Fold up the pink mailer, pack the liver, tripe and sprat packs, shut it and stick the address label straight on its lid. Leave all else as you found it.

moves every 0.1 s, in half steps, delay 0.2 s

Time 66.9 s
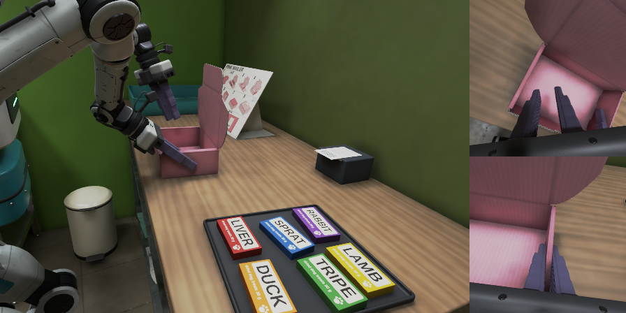C522 R471583436572564526534500406009e448490368 L449561479534594502581471450026e355494505

L508494469463460515500
L509494467463460515500
L512494462465460514500
L516494461465458514500e519508490
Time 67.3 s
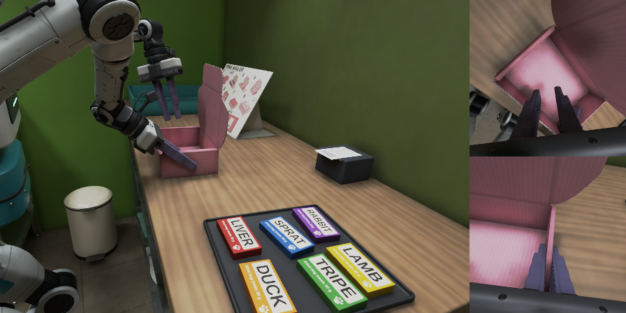C522 R471583436572564526534500406009e448490368 L450559472525596485595473486026e361496503

L525496451463458513500e524510488
L534502443466462512500e531516485
L549512432477476508500e547516471
L561520423489488503500
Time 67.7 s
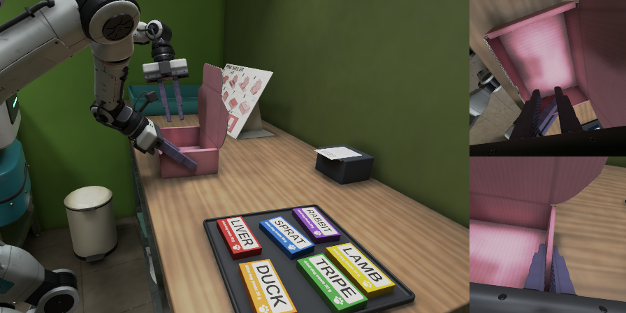C522 R471583436572564526534500406009e448490368 L455558462523592467596484523026e365499501

L566526420
L563530424
L550536436
L533540451
